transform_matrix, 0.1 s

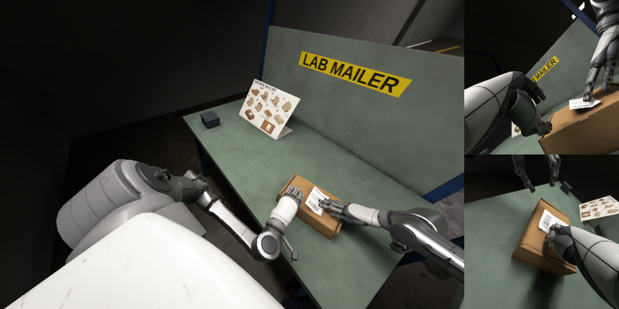R 589 -116 916, 1 -6 -100, 16 99 -5, 40, tips 30 105 101, 28 155 104, 5 166 109, -19 154 109. L 503 82 989, 79 10 -61, -60 -8 -79, 48, tips 13 -17 134, 25 -81 135, 6 -81 135, -11 -82 131. Base. Camera 111 55 1565, 51 48 -72, 69 -73 0
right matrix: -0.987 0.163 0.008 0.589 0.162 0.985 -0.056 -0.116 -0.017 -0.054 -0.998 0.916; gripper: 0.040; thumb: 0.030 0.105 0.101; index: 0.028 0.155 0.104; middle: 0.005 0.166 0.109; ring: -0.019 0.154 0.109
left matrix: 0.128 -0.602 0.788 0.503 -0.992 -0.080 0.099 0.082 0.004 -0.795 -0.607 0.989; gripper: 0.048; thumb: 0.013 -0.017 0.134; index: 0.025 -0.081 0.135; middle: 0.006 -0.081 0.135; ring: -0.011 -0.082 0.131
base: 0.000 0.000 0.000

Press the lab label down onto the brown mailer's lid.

right matrix: -0.986 0.166 -0.018 0.588 0.167 0.979 -0.119 -0.120 -0.002 -0.121 -0.993 0.907; gripper: 0.025; thumb: 0.030 0.104 0.102; index: 0.028 0.154 0.105; middle: 0.003 0.147 0.127; ring: -0.019 0.156 0.105
left matrix: 0.132 -0.599 0.790 0.497 -0.991 -0.081 0.104 0.126 0.001 -0.797 -0.604 1.008; gripper: 0.045; thumb: 0.013 -0.021 0.134; index: 0.024 -0.081 0.135; ring: -0.011 -0.082 0.132
